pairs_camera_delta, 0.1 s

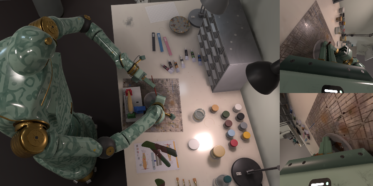R 116 34 1473, 21 -34 92, -23 89 38, 0. L 68 -42 1455, 77 60 23, 19 14 -97, 4. Base. Camera 1354, 3 -44 -90

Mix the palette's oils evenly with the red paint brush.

R: position x=-1 y=+4 z=+7 rotation rx=-0.8 ry=-0.4 rz=+0.1 | L: position x=-21 y=-4 z=+3 rotation rx=+0.3 ry=-0.3 rz=+0.0 grip=-4 | base forward=+0 left=+0 turn_left=+0.0
